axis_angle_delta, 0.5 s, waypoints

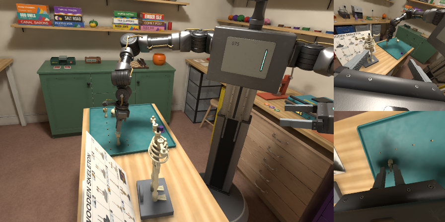R 431 -541 119, 12 -12 -99, -71 -71 0, 22. L 526 183 467, -13 -95 -28, -99 13 0, 110. Base. Camera 1179 77 726, -81 -36 -45, -44 89 8

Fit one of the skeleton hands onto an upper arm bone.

right position: -0.1 -0.1 -4.3; rotation: 0.04 -0.31 0.95 1.1
left position: 0.0 0.0 0.0
base: 0.0 0.0 0.0
